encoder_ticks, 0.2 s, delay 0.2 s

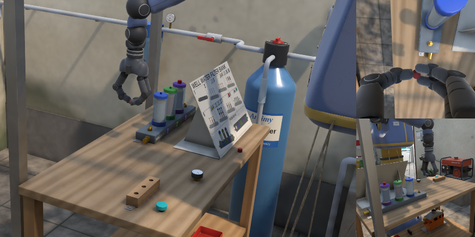R joints 93 31 -116 85 -65 3 -35, 850 -207 159, 1 1 -100, -100 -1 -1, 4, tips 0 -16 158, 15 8 159, -15 14 160. Torso joints 883. Base. Camera -21 1427 798, 36 -87 -35, -91 -41 8
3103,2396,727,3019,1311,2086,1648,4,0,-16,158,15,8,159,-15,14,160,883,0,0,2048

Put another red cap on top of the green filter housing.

3136,2496,712,3063,1300,2094,1586,0,0,-12,156,15,7,158,-15,9,158,888,0,0,2048
